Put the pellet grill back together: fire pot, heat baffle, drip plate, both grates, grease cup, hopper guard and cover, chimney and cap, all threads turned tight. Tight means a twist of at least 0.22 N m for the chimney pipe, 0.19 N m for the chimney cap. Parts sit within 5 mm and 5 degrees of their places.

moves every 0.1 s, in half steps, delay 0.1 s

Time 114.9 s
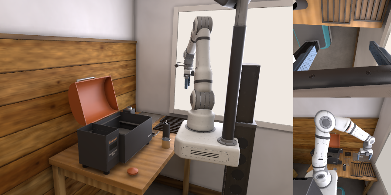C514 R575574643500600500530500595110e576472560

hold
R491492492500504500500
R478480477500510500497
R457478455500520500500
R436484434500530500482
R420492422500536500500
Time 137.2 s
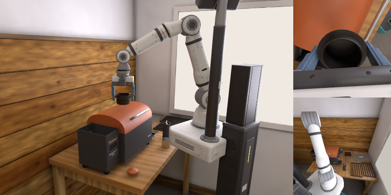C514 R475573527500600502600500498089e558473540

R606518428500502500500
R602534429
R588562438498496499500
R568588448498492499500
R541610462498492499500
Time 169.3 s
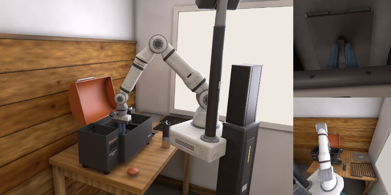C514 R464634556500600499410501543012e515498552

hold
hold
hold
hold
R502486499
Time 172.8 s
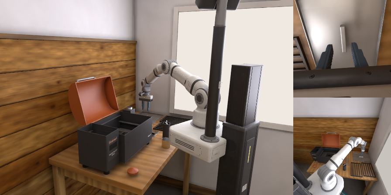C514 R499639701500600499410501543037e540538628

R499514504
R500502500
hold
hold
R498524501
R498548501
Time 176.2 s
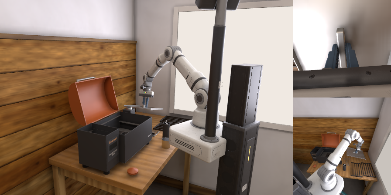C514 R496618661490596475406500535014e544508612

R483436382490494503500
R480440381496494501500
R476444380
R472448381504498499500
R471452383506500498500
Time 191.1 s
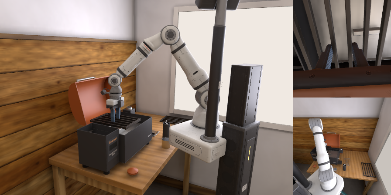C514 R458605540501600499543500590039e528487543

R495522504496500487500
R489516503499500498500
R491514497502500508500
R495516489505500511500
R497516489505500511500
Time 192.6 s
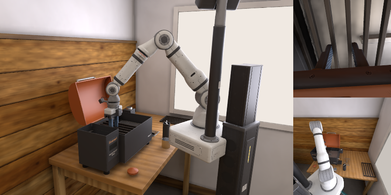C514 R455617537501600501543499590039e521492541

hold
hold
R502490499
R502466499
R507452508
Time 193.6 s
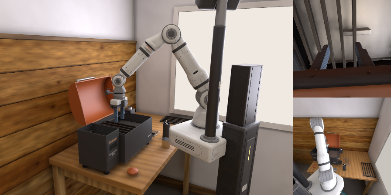C514 R466606552500600501543499590052e534483548

R578496604500500500500
R578498604
R578500606
R578502606
R578506606
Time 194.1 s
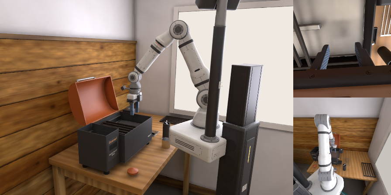C514 R486606580500600500543500590052e546478559

R578508606
R578510606
R578512606
R578514606
R576516606
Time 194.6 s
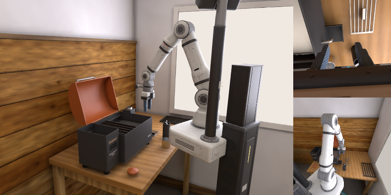C514 R506608609500600500543500590052e553478571

R576518606
R578520606
R578522606
R576522606
R576524606
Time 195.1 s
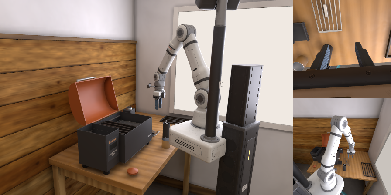C514 R526613637500600500543500590052e559482587

R576526606
R576526605
R576526605
R576528606
R576528606
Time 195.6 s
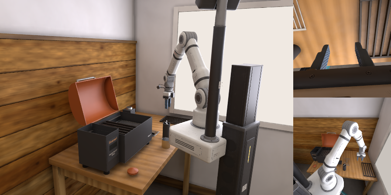C514 R546620665500600500543500590052e566492606

R573528603
R569530596
R558530581
R540528557
R522518531
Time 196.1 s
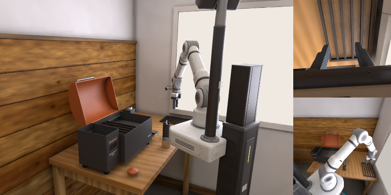C514 R562628687500600500543500590052e574505621

R508508512
hold
R500500500
hold
R499512498
R499534496
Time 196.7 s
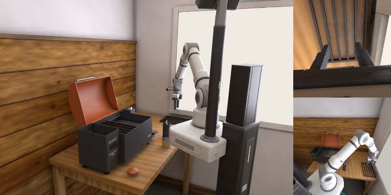C514 R563629689500600500543500590052e574506622

R499554496
R499562498
R500564500
R500564500
R500560500
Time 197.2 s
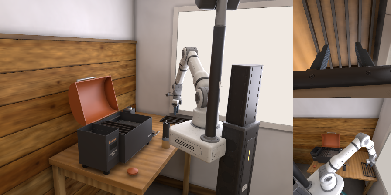C514 R563644688500600500543500590052e573516629

R500556500500500500500
R500546500
R500534500
R500520500
hold
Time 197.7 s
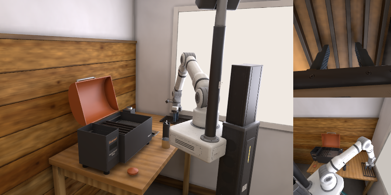C514 R563657688500600500543500590052e572524633

hold
R500498500500500500460
R500500500500500500460
R500500500500500500460
R500498500500500500460
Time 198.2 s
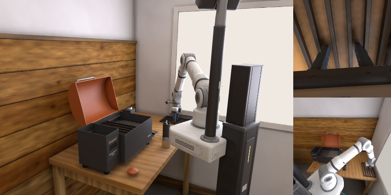C514 R563657688500600500543500590046e572524633

R501498498500500500461
hold
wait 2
R499478498
R496456493
R478430477503500503500
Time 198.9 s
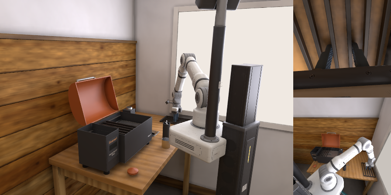C514 R563656688500600500543500590039e572521632

R461414453504500505500
R447414435504500505500
R437420423502502508500
R431428417502502508500
R428430415505502509500
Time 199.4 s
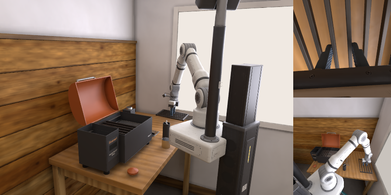C514 R551637673495600503544500590039e567501616

R428434415505502509500
R430434415503502510500
R430436413503502511500
R428436413505502511500
R428438413505500509500
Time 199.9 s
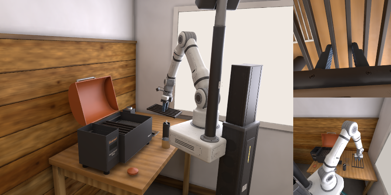C514 R532622650486599507546500589039e562485595

R425440412505500509500
R426446409504500507500
R426448409502500506500
R424452408
R424456408500498500500
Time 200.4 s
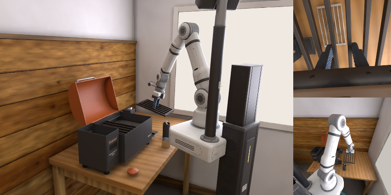C514 R514610628481598510547500588039e560478578

R425462406499496498500
R425464404497496497500
R423468404496496493500
R422474402495496491500
R422480402495496489500
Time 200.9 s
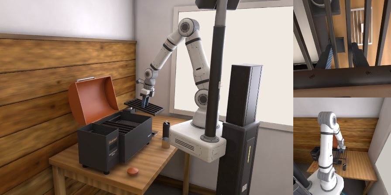C514 R493601600485599508545500589039e555475562

R425486404492496486500
R429494411492498486500
R439504422492498486500
R458514446495498491500
R476520470496500495500
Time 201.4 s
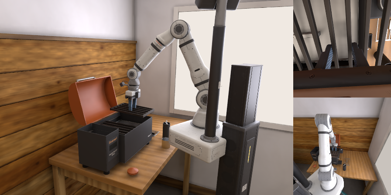C514 R476602577499600501543500590039e541480557

R490512488
hold
hold
hold
R500504500497500490500
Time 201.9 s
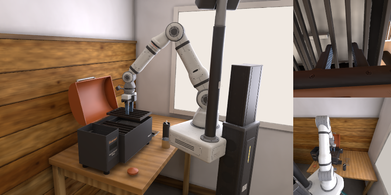C514 R474605574500600500543500590039e539481557

R500516500495500483500
R495522504496500487500
R489516505
R495514504502500506500
R498516501505500509500
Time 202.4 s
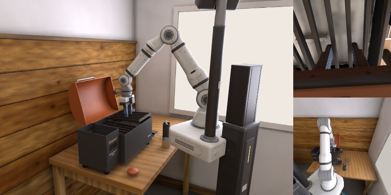C514 R472611575508600497543499590039e531486560

R502516499505500511500
R504510499504500507500
R504506499501500504500
R502502499
R500498500
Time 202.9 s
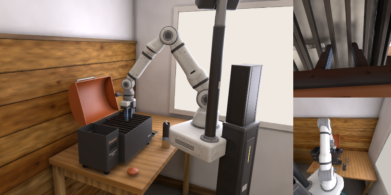C514 R473617575501600500543499590039e531486559

R500494500
hold
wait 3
R504492499
hold
hold
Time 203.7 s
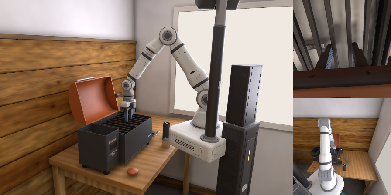C514 R473617575501600500543500590039e530487560

hold
R499500498502498499513
hold
hold
R502500499500500500500
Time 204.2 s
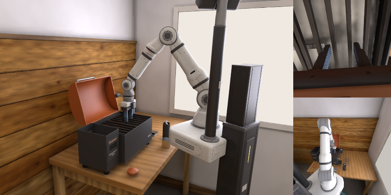C514 R473617575501600501543499590050e530487559

hold
hold
R500484500
R500458500
R504436501500492500526
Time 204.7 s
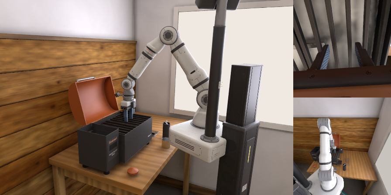C514 R473613575501600500543499590052e533485559

R511428503500478500500
R512434505501472502500
R510448505501476502500
R507466502500486500500
hold
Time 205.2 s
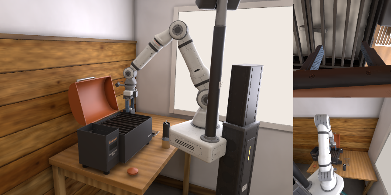C514 R475598575500600501525499597078e544479556

hold
hold
hold
hold
B498500495
B493500485
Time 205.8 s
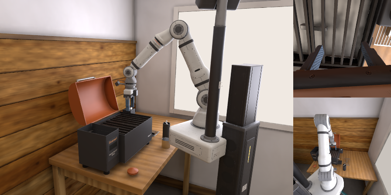C514 R475598575500600501525499597078e544479556

B487500471
R502498501 B482500456
B477500442
B472501427
B468501415
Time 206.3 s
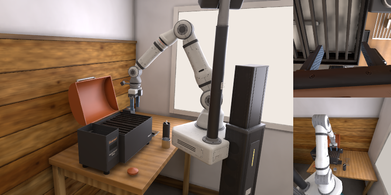C514 R486598580500600501535500594078e552479553

R502500499 B465501405
R501500502 B463501394
R501500502 B461502384
R500498500 B461502377
B461502372
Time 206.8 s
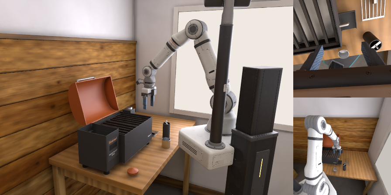C514 R510598587500600501556499583078e568479546

B460504369
R499500498 B460505370
B464502379
B467503384
B468506394
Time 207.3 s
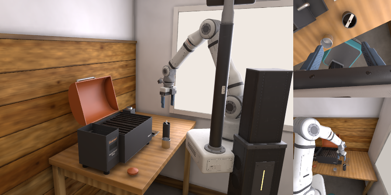C514 R542598594500600500578500562078e584479537

R492500494500500500500 B474502411
B479501423
R501502504 B483503435
B489502450
R498500499 B494501466
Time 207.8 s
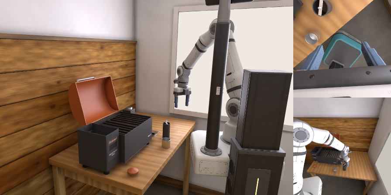C514 R560598594500600500588500547078e593479530

hold
hold
R498500499
hold
hold
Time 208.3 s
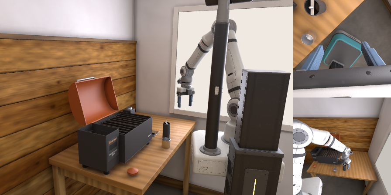C514 R564598595500600500589500545078e594479530

hold
hold
hold
hold
R496498495502490501500 B500500500
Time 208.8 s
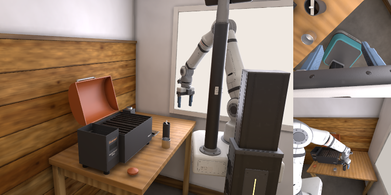C514 R563598595500600500589500545078e594479530

R489502493507478504500
R481522487513464509500
R476544482516452512500
R472556477517444514500
R469560474516440518500
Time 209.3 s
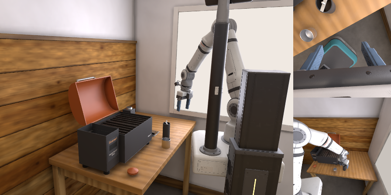C514 R559604591492599509572500569078e594478528

R472552475512444519500
R475544480509452516500
R476538482509456516500
R477538480507456517500
R477538480505454517500
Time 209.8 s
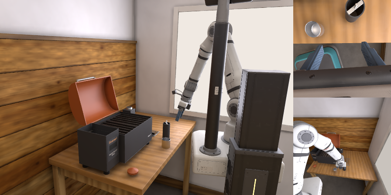C514 R552618584470595509529500596078e591482536

R477540478505454517500
R473542473504448522500
R469548468501438525500
R469550468497436526500
R471548467495440525500
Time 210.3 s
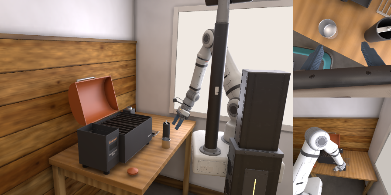C514 R545631577452587489479501598078e587493551

R477540472496452520500
R481532479497468511500
R488520487497484505500
R494508494499494502500
hold
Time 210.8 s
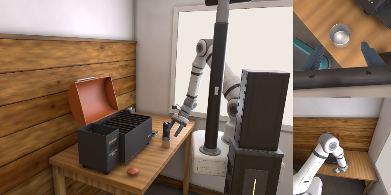C514 R540638572448581473454500589078e584502559

hold
R488520489
R475542480500502500500
R466554479
R467552481
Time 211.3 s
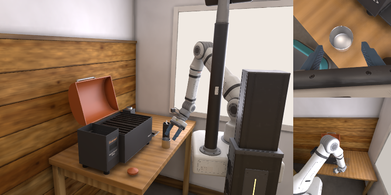C514 R536645568448581473455500589078e578508562

R473540485
R483526491
R493512496
R498504499
hold
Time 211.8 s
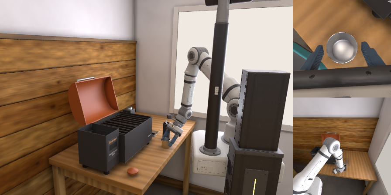C514 R532652566448581473455500589078e573513564

R500500500500500500472
hold
hold
hold
hold
hold
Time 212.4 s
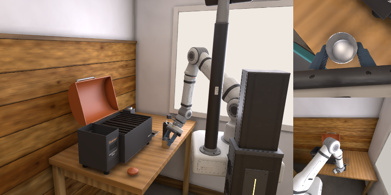C514 R532652566448581473455500589053e573513564

hold
R500498500500500500495
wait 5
R500482500
R499464502500498500500
R491456513501488498500
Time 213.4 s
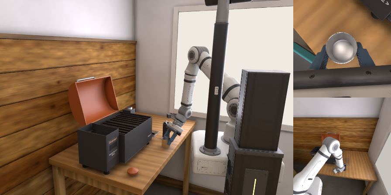C514 R532648566448581473454500589053e574510562

R479458527501478498500
R466468548501468498500
R460478562500462500500
R460486562498464501500
R466490554498470501500
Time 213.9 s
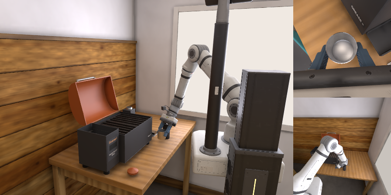C514 R523640579458582460431500573053e572512562

R476496539501480502500
R486506523501488502500
R495508510
hold
hold
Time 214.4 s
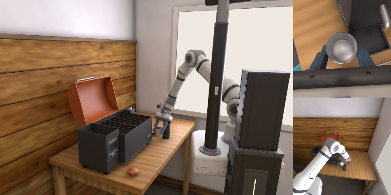C514 R519641585462581456424500565053e569517565

R481504506
R460510514498500501500
R455508518
R460502519501500502500
R462498518
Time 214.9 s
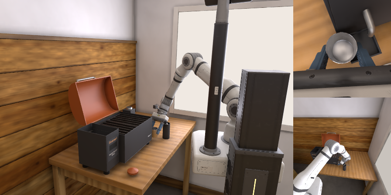C514 R512642588462581455424501565053e566521566

R462500518
R462502518
R463500517
R478504511
R493508504
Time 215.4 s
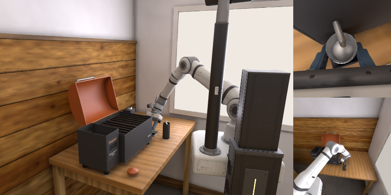C514 R502643592462581455424500565053e562526566

hold
hold
R502500501
R504502501500500500521
hold
hold
